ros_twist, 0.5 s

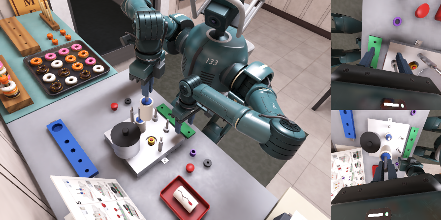R 429 62 308, 0 0 -100, -93 -36 0, 11. L 293 131 89, -1 6 -100, 100 3 0, 60. Base. Camera 716 426 771, -46 -45 -76, -76 64 8

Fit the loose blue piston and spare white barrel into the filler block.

right_twist: {linear: {x: -0.018, y: 0.039, z: -0.187}, angular: {x: 0.00, y: 0.00, z: 0.00}}
right_gripper: {position: 0.000}
left_twist: {linear: {x: -0.070, y: -0.082, z: -0.037}, angular: {x: -0.07, y: 0.00, z: 0.00}}
left_gripper: {position: 0.060}
cmd_vel: {linear: {x: 0.000, y: 0.000}, angular: {z: 0.000}}
